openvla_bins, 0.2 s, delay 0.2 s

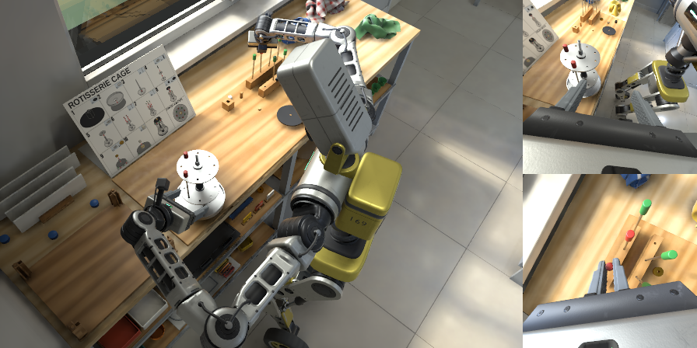R 1 -501 1719, -5 10 99, 100 3 5, 12. L -186 73 1120, 39 -22 89, 85 47 -26, 80. Base. Camera 1276, 7 -58 -81

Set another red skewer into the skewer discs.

130 112 106 128 128 127 0 128 128 128 128 128 128 185 128 128 128
